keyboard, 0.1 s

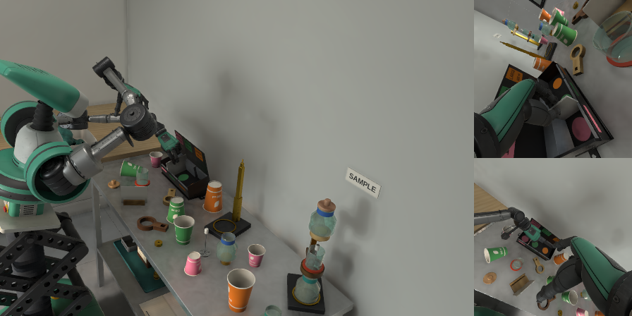R -366 654 1613, 0 100 0, 82 0 58, 96, tips 15 -12 123, 23 106 124, 6 106 125, -10 41 66, -21 39 60. L -204 954 1795, 40 90 14, -53 11 84, 0, tips 17 -39 124, 24 -53 126, 7 -53 125, -10 -43 56, -22 -42 51. Base. Camera 1795, 4 45 89, 100 -10 0

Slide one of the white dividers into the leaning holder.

-
